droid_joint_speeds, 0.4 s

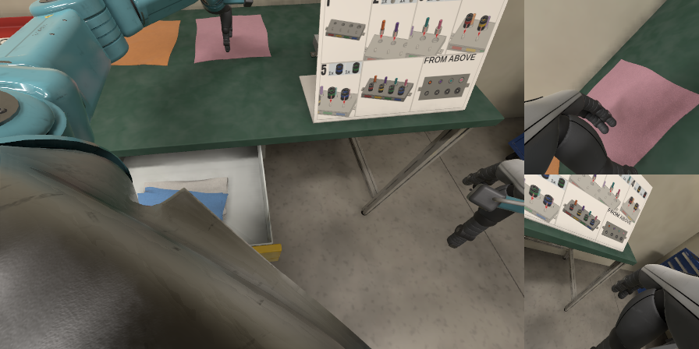R joints 93 41 -81 136 53 -96 87, 435 -115 973, 0 0 -100, 100 7 0, 96, tips 15 -12 123, 21 106 124, 4 106 125. L joints 78 61 -66 63 51 -64 50, 606 577 907, -1 0 -100, -73 -68 0, 61, tips 16 -9 124, 21 -85 125, 4 -85 125. Torso joints 261. Base. Head 40 60. Camera 138 43 1298, 38 32 -87, 64 -76 0

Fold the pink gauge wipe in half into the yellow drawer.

[0.00, 0.00, 0.00, 0.00, 0.00, 0.00, 0.00, 0.00, 0.000, 0.000, 0.000, 0.000, 0.000, 0.000, 0.000, 0.000, 0.000, 0.07, -0.38, 0.03, -0.74, 0.03, 0.24, -0.34, 0.51, 0.000, -0.007, 0.000, 0.000, 0.011, 0.000, 0.000, 0.006, 0.000, 0.000, 0.000, 0.000, 0.000, 0.00, 0.00]
